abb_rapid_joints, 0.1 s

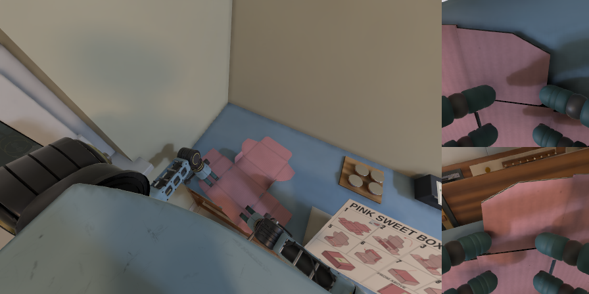R joints 16 28 -83 97 7 -61 5, 276 -34 4, 25 15 -96, 19 96 20, 31, tips 19 -25 110, 19 22 109, -19 22 109, -19 -23 109. L joints -16 7 4 93 24 -70 -113, 345 238 4, 15 -25 -96, 28 94 -20, 31, tips 19 25 110, 19 -22 109, -19 -22 109, -19 22 109. Torso joints 910. Base. Head 30 58. Camera 111 35 776, 46 26 -85, 50 -87 0
T_ROB_R: MoveAbsJ [16.4,27.7,-82.9,96.5,6.6,-60.7,4.8], vmax, fine, tool0;
T_ROB_R: g_MoveTo 31.1;
T_ROB_R: Set_thumb [18.8,-25.1,110.0];
T_ROB_R: Set_index [18.6,22.2,108.8];
T_ROB_R: Set_middle [-18.6,22.2,108.5];
T_ROB_R: Set_ring [-18.6,-22.7,109.1];
T_ROB_L: MoveAbsJ [-16.0,6.9,3.8,92.9,23.7,-70.2,-113.3], vmax, fine, tool0;
T_ROB_L: g_MoveTo 31.1;
T_ROB_L: Set_thumb [18.5,25.2,109.8];
T_ROB_L: Set_index [18.6,-22.1,108.8];
T_ROB_L: Set_middle [-18.6,-22.1,109.1];
T_ROB_L: Set_ring [-18.6,22.3,109.0];
Set_torso [910.1];
Set_base [0.0,0.0,0.0];
Set_head [30.1,58.1];

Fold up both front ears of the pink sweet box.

T_ROB_R: MoveAbsJ [17.4,30.1,-83.5,100.6,7.7,-59.9,5.3], vmax, fine, tool0;
T_ROB_R: g_MoveTo 27.6;
T_ROB_R: Set_thumb [18.8,-21.1,109.0];
T_ROB_R: Set_index [18.6,22.1,109.2];
T_ROB_R: Set_middle [-18.6,22.5,108.7];
T_ROB_R: Set_ring [-18.6,-22.2,109.3];
T_ROB_L: MoveAbsJ [-16.8,7.4,4.6,95.9,26.9,-73.4,-113.8], vmax, fine, tool0;
T_ROB_L: g_MoveTo 27.7;
T_ROB_L: Set_thumb [18.5,21.2,108.8];
T_ROB_L: Set_index [18.6,-22.1,109.0];
T_ROB_L: Set_middle [-18.6,-22.3,109.2];
T_ROB_L: Set_ring [-18.6,22.2,109.2];
Set_base [0.0,-0.1,0.0];
